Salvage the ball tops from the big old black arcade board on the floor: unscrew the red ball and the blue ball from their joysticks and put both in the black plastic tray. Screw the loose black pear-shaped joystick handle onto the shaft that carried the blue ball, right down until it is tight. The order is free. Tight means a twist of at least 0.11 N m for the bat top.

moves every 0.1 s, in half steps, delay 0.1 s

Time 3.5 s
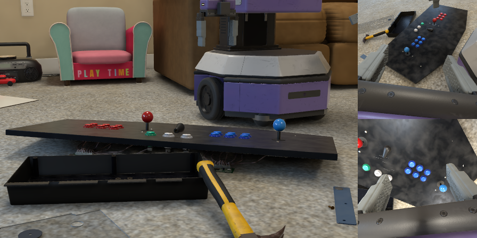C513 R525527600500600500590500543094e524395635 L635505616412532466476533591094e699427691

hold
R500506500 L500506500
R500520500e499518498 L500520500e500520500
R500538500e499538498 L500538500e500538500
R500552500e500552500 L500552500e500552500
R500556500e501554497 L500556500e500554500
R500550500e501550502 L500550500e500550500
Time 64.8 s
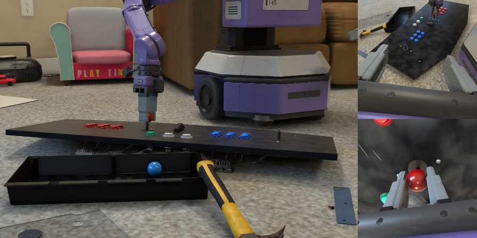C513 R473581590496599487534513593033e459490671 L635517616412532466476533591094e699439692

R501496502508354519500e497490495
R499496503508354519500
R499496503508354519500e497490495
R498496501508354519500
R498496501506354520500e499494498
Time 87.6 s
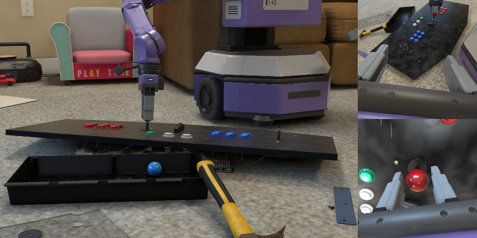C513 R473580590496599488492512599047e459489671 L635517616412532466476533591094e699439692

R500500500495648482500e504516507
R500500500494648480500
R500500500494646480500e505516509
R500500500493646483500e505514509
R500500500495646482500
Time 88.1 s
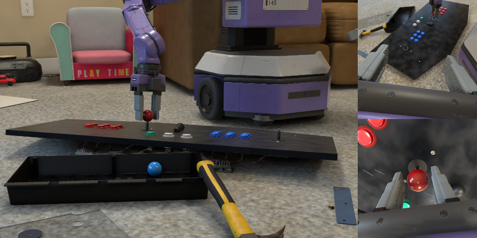C513 R473580590496599488585510551047e459491672 L635517616412532466476533591094e699439692

R500500500495646482500e506516506
R500500500494646480500
R502500499493646483500e506518508
R501500502493646483500
R500500500493646483500e506518508
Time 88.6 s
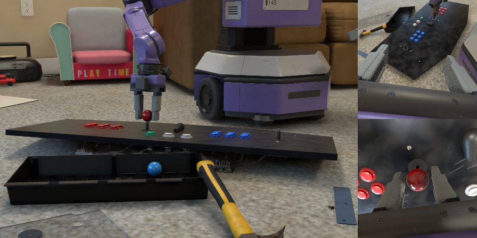C513 R473580590496599488585497447047e460495673 L635517616412532466476533591094e699439692

R500500500492646481500
R500500500494646480500e508520507
R500500500494646480500e508520507
R500500500495648482500e509522509
R500502500493640483460
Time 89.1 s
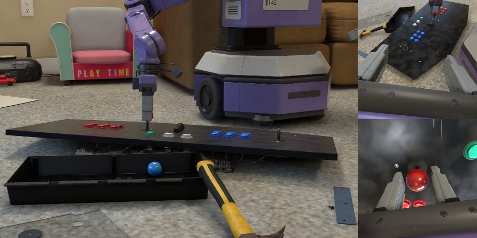C513 R473580590496599488491488401047e462498675 L635517616412532466476533591094e699439692

R500500500496598488460
R500500500497550495464
hold
R500500500500494500500
R500500500503450505500e500500500
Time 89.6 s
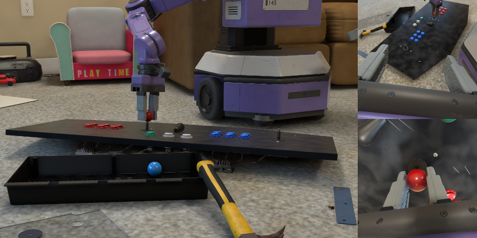C513 R473581590496599488432488428033e462500676 L635517616412532466476533591094e699439692

R500500500504404512500
R500500500505368518500e494488494
R500500500505356518500e494484492
R500500500507354517500e494486494
R500498500507354517500
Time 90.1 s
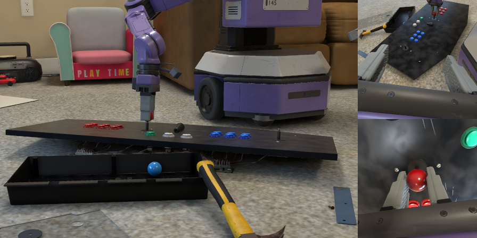C513 R473581590496599487492487401033e462498675 L635517616412532466476533591094e699439692

R500498500508354519500e494484492
R500498500508354519500
R501498502508354519500e494488494
R501498502507354517500
R501498502506354520500e495486496
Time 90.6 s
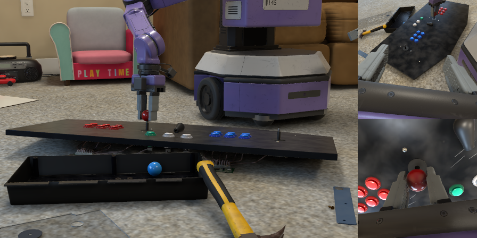C513 R473581590496599488585497448033e460494673 L635517616412532466476533591094e699439692

R500498500506354520500e496486493
R500498500506354520500
R500498500508354519500e496488493
R500498500508354519500
R500498500508354519500e497492495
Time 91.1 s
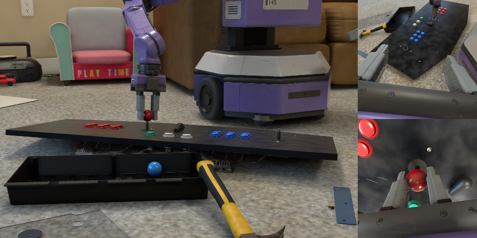C513 R473581590496599487585510552033e459491672 L635517616412532466476533591094e699439692

R500498500507352517500
R499498503507352517500e497490499
R499498503507354517500
R501496502506354520500e497490499
R501496502506354520500
